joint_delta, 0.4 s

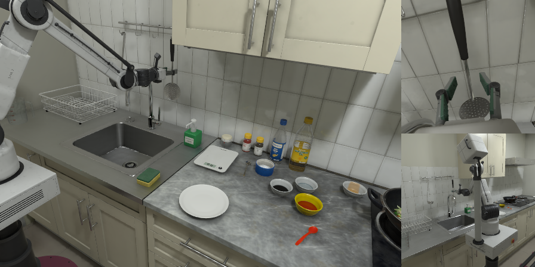R joints 21 32 131 83 21 96, 881 -229 1243, 100 0 -4, 0 -100 0, 57. Torso joints 370. Base. Camera -351 -1033 1571, 81 39 -44, 46 -89 6

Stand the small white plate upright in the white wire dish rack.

R593439551452623418497
